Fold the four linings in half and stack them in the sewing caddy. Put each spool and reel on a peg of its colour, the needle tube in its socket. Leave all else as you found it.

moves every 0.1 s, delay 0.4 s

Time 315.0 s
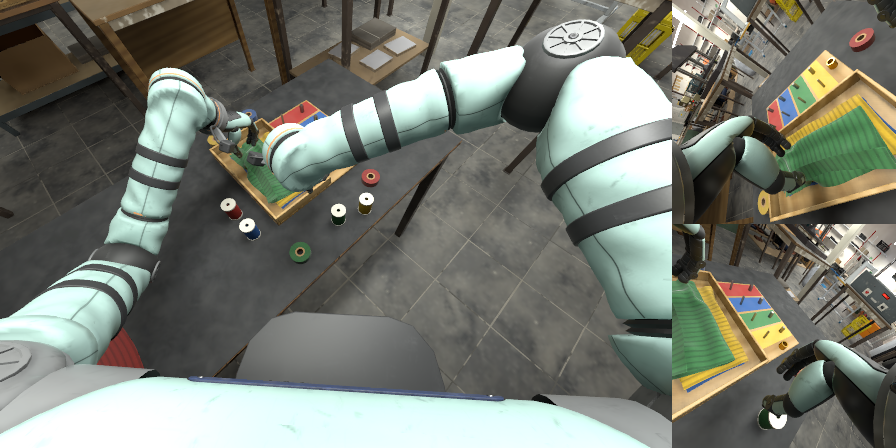C564 R491610331486599499546507589033t513517605i518562605m503562605e554537307 L448610356486599500455494411033t513483604i518438605m504439605e411599281

R528505481500491495500 L523505465500491496500
R525506482500492496500 L521506468500492497500
R522506484500493497500 L519506471500493497500
R519507487500494497500 L516506475500494497500
R515507489501495497500 L513507479500495498500
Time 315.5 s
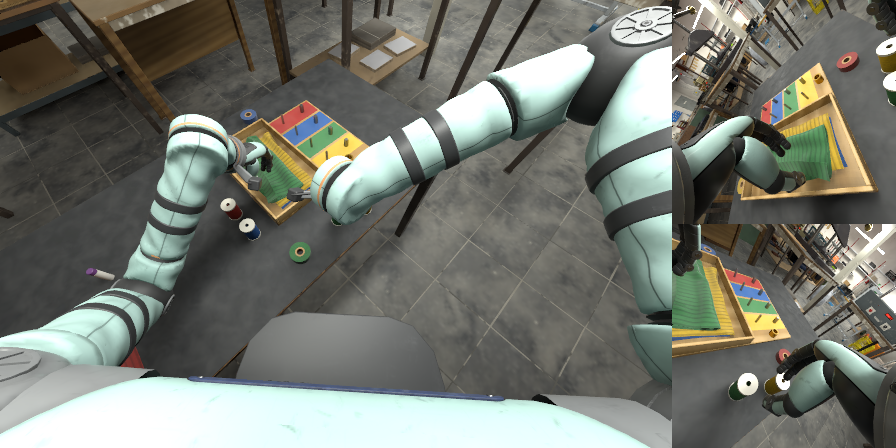C564 R507613321494600500530502595033t513517605i518562605m503562605e567535307 L459612337494600500470498405033t513483604i518438605m504439605e415609270

R511506492501496498500 L510507484500497498500
R508506494500498499500 L507506489500498499500
R504503496 L504503494
hold
hold
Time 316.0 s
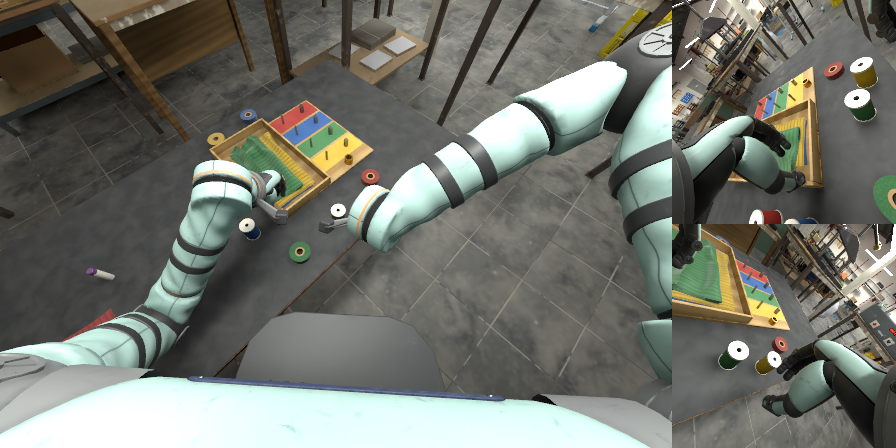C564 R517617314499600500518500598033t513517605i518562605m503562605e576537306 L468617323499600500482500402033t513483604i518438605m504439605e421616259

R500499499500499500500
hold
L500499499
hold
hold
hold
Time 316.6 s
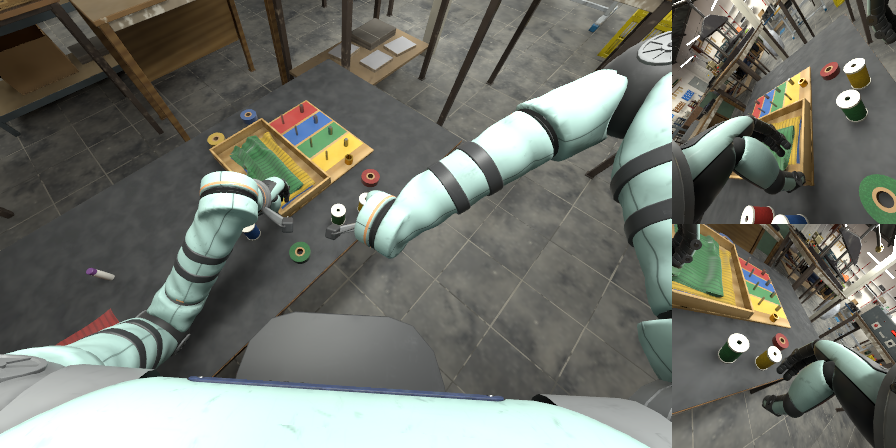C564 R519618313500600500517500599033t513517605i518562605m503562605e578538306 L470618321500600500483500401033t513483604i518438605m504439605e422617256

B499501503
L500499499 B495505514
B489510529
B483514544
B478517556
B475520563
B473522568
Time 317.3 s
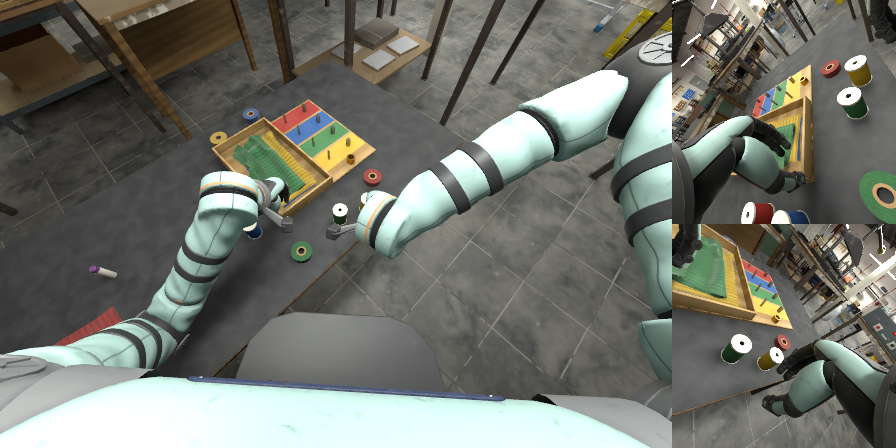C564 R519619312499600500516500599033t513517605i518562605m503562605e577538305 L469619321499600500483500401033t513483604i518438605m504439605e421617255

B472522570
B473521567
B476519561
B480517552
B485513539
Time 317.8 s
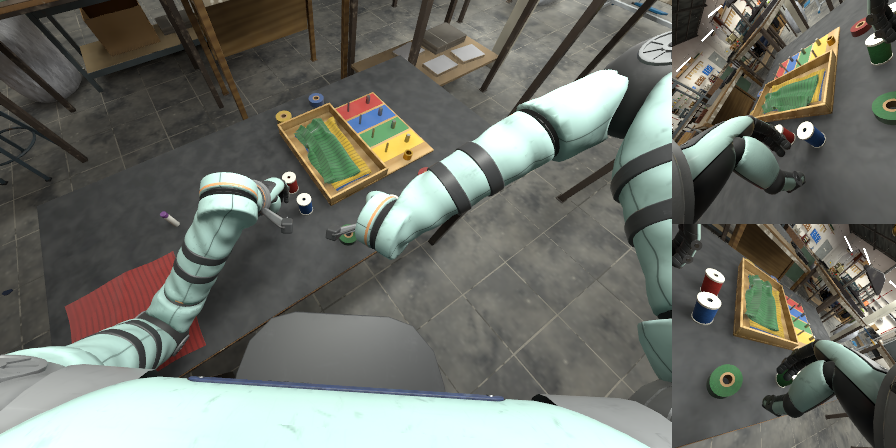C564 R519618312500600500516500599033t513517605i518562605m503562605e578538305 L470619321500600500483500401033t513483604i518438605m504439605e422617256

B491508524
B496504511
B500505511
B501511522
B502519537
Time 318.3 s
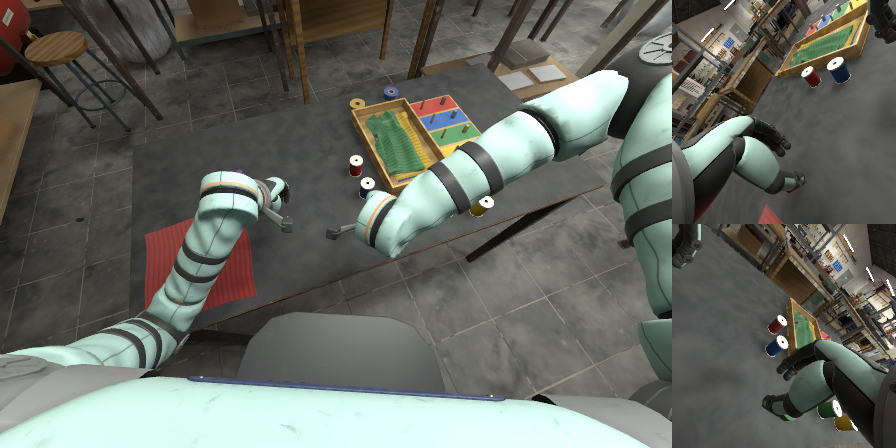C564 R519618313500600500516500599033t513517605i518562605m503562605e579538306 L470619322500600500483500401033t513483604i518438605m504439605e423617257

B502525551
L494499499 B501531561
B501534567
B502535570
B502533568
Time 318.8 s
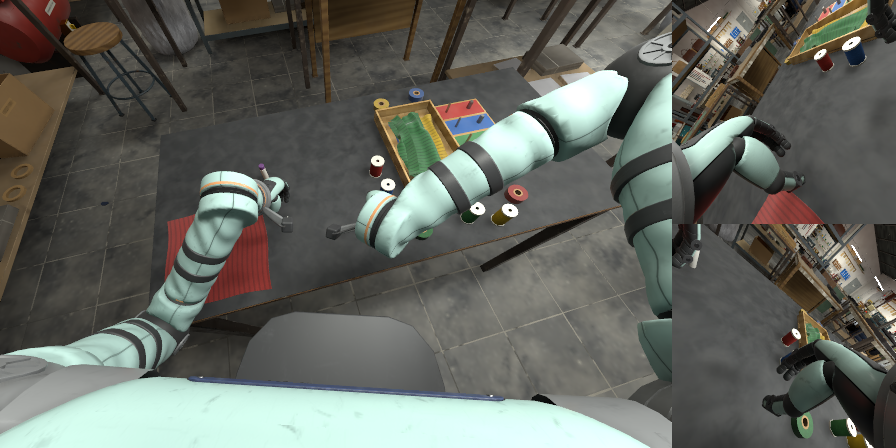C564 R518619313499600500516500599033t513517605i518562605m503562605e576538306 L469618321499600500483500401033t513483604i518438605m504439605e420617256

B501531562
B501526552
B501520540
B501513526
B501506511
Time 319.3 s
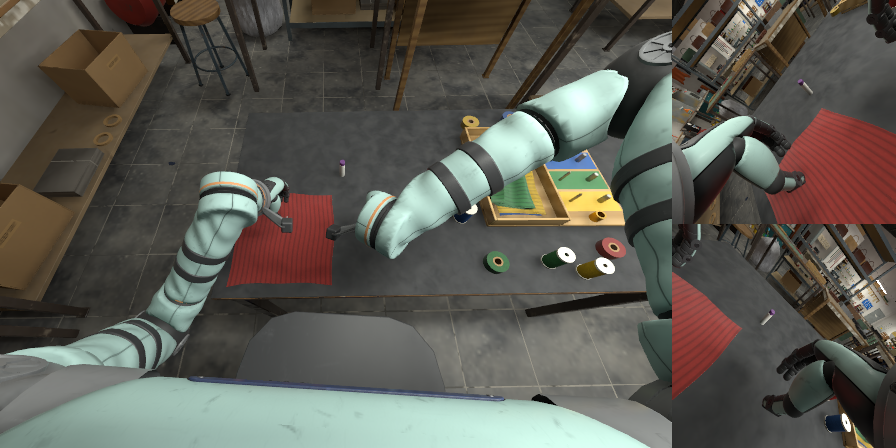C564 R519618312500600500516500599033t513517605i518562605m503562605e578538305 L470619321500600500483500401033t513483604i518438605m504439605e422617256

hold
hold
hold
hold
hold
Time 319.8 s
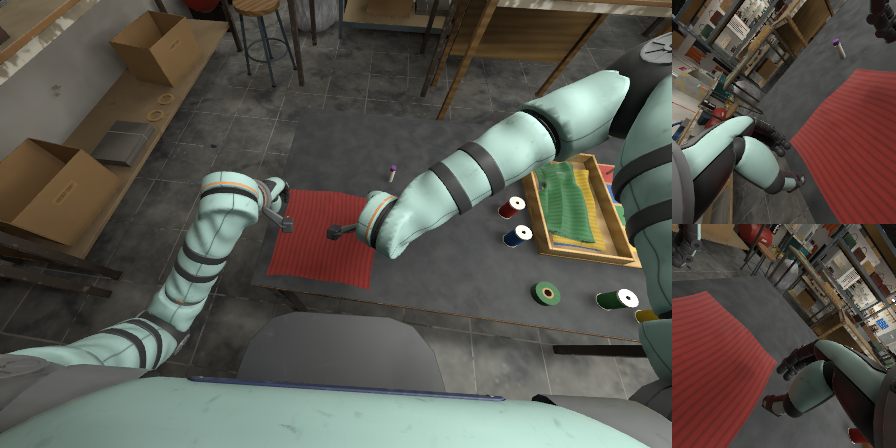C564 R520618313500600500517500599033t513517605i518562605m503562605e580538305 L470619321500600500483500401033t513483604i518438605m504439605e424617256

hold
hold
hold
R500503499 L500503499
R500509499 L500509498
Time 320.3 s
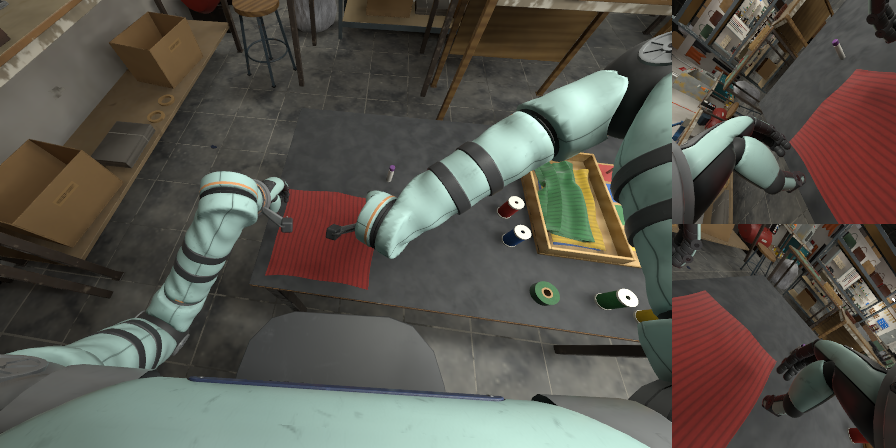C564 R519618313500600500516500599033t513517605i518562605m503562605e578538306 L469619321500600500483500401033t513483604i518438605m504439605e422617256

R499516499 L500515498
R499521499 L500520498500499500500
R500525499500499500500 L499525498
R500527499 L499527498
R500525499 L500524498
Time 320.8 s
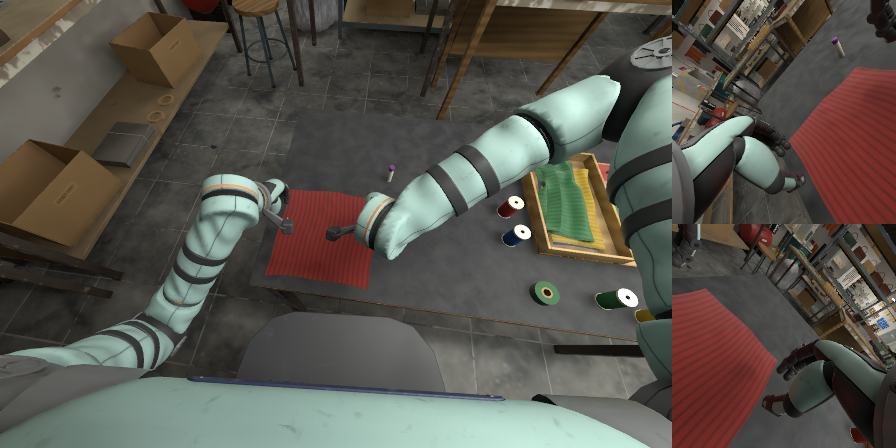C564 R519621313500600500517500599033t513517605i518562605m503562605e578540306 L469621321500600500483500401033t513483604i518438605m504439605e421617255

R499520499 L500520498
R500513499 L500514498
R500507499e503511497 L500508499500499499500
R500505499e506511497 L500505499
R501505499e506512497 L500504499
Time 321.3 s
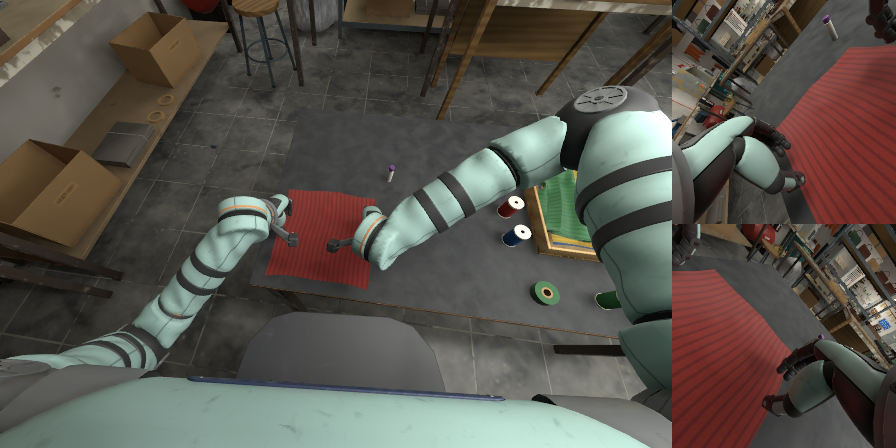C564 R518635313500600500516500599033t513517605i518562605m503562605e576552306 L469635321499600500484500401033t513483604i518438605m504439605e415617249

R501504499e504509498 L501504499
R500503500 L501503500
R500503499 L500502500
R500502498 L500501499
R500501499e502505498 L500501499
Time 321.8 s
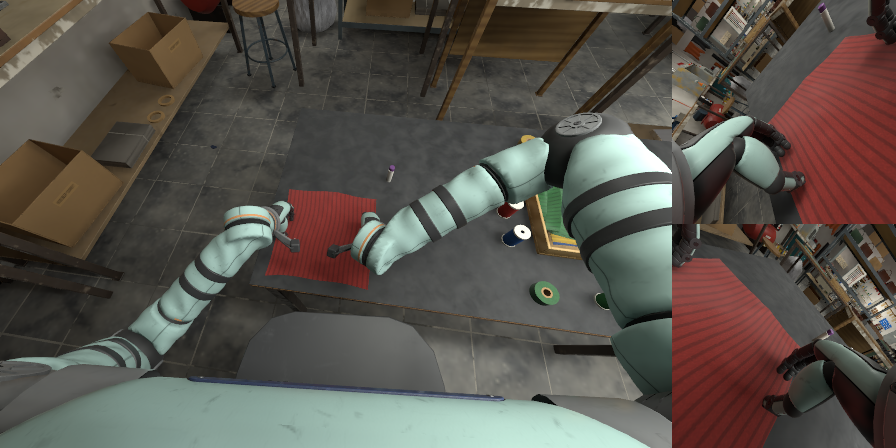C564 R518640313500600500516500599033t513517605i518562605m503562605e577559304 L469640320500600500485500401033t513483604i518438605m504439605e414616248

R500501499e504508497 L500501499
hold
hold
hold
Rt500505500i500495500m500495500 Lt500495500i500504500m500505500
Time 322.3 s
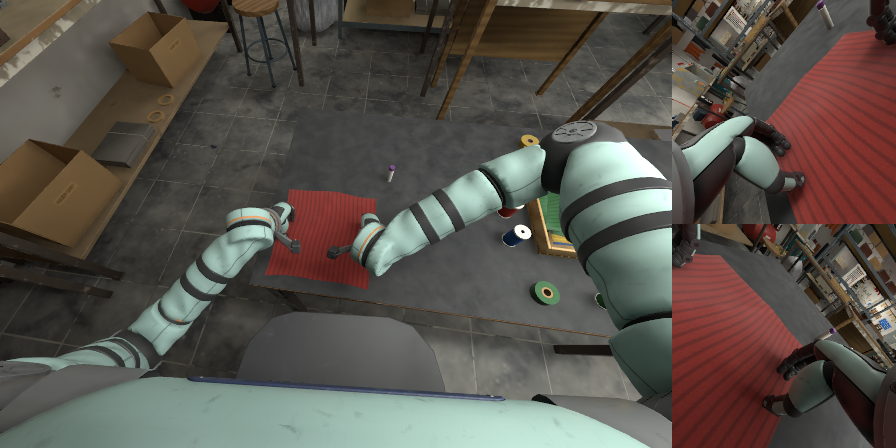C564 R518642313500600500516500599033t513517604i518562605m503562605e578561304 L469642321500600500485500401033t513483604i518438605m504438605e413616247

hold
Ri500494500m500495500 Lt500495500m500502500
Rt500501500i500493500m500495500 Lt500495500i500503500m500499500
Ri500498500m500495500 Li500503500
Ri500498499m500495500 L500501499t500495500i500504500
Rm500495500 Lt500495500
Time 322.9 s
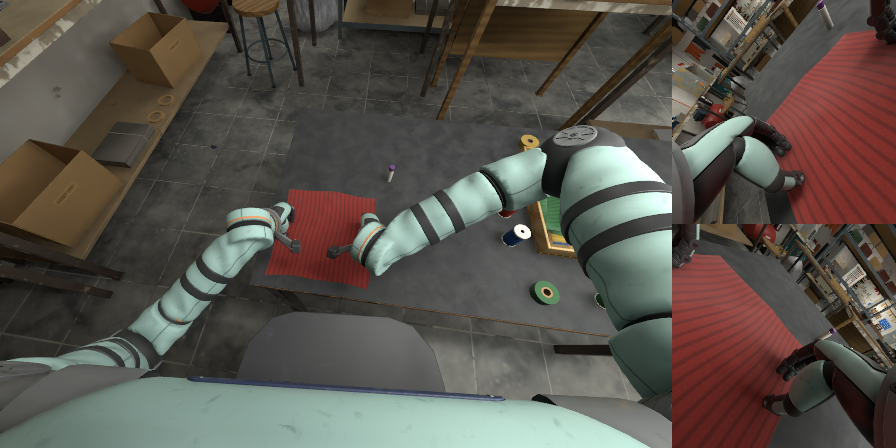C564 R518642313500600500516500599030t513517605i518561606m503560605e578562303 L469642321500600500485500401028t513481604i518440605m504439605e413616248

Rm500495500 Lt500494500i500503501
Rm500495500 Lt500499499i500503500
Rt501507499i500496499m500497499 Lt500499499i500505500
Rt502521494i499488497m500493497 Li500506500
Rt503533487i499480493m501489494 Lt500499500
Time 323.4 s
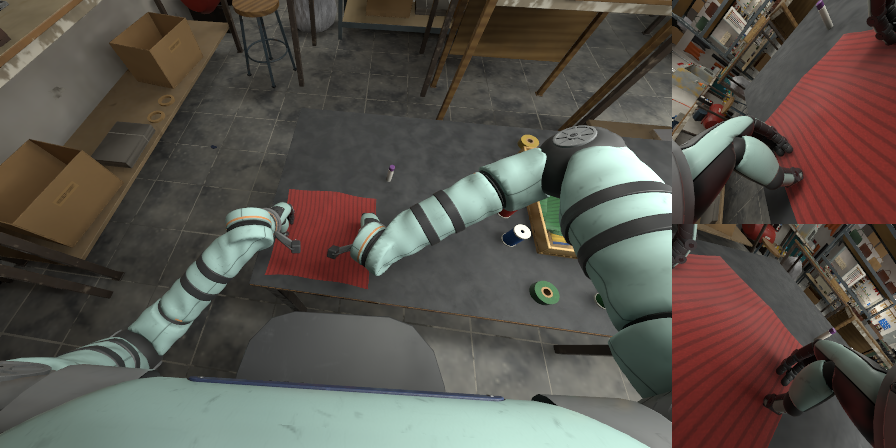C564 R518642313500600500516500599025t513519605i518560606m503552605e578562304 L469642321500600500485500401024t512478605i518445605m504437605e413616248

Rt504533484i499481492m501489494 Lt501494499i500504499m500502500
Rt503519490i500487495m501492497 L500502498500500501500t502481494i499513494m500507498
Rt503514493i500487495 Lt500499500i500503499m500502500
Rt499488507i501504503m499503504 Lt499500501i500499500m500504500
R500499499t499491507i500502503m499502504 L500500498m500499501
